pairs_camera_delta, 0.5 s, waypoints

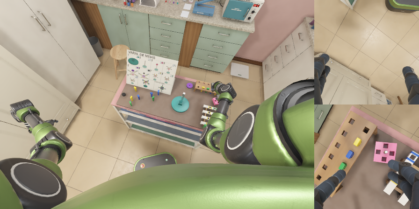R 454 -93 1023, 23 20 95, 36 89 -27, 76, tips 0 -47 145, 12 46 147, -12 46 147. L -668 178 838, 0 44 90, 22 88 -43, 126, tips 0 75 145, 12 -74 147, -12 -74 147. Base. Camera 1021, 0 -44 -90

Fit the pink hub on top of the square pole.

R: position x=+46 y=+36 z=+18 rotation rx=-9.0 ry=+5.0 rz=+10.7 grip=+1 thumb thumb_x=+0 thumb_y=+0 thumb_z=+0 index index_x=+0 index_y=+0 index_z=+0 middle middle_x=+0 middle_y=+0 middle_z=+0 | L: position x=+0 y=+0 z=+0 rotation rx=+0.0 ry=+0.1 rz=+0.0
